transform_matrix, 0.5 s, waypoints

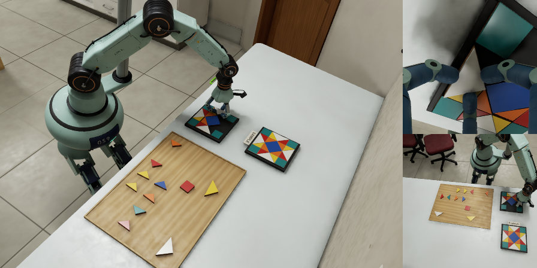R 304 429 22, 0 -1 -100, 22 -98 1, 28, tips 0 -22 132, 19 11 132, -19 11 132. Base. Camera 987 -475 1036, -45 53 -72, 70 71 8
matrix: 0.976 0.219 0.002 0.304 0.219 -0.976 -0.007 0.429 0.000 0.008 -1.000 0.022; gripper: 0.028; thumb: 0.000 -0.022 0.132; index: 0.019 0.011 0.132; middle: -0.019 0.011 0.132
base: 0.000 0.000 0.000

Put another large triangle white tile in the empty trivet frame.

gripper: 0.036; thumb: 0.000 -0.026 0.132; index: 0.022 0.012 0.132; middle: -0.022 0.013 0.132
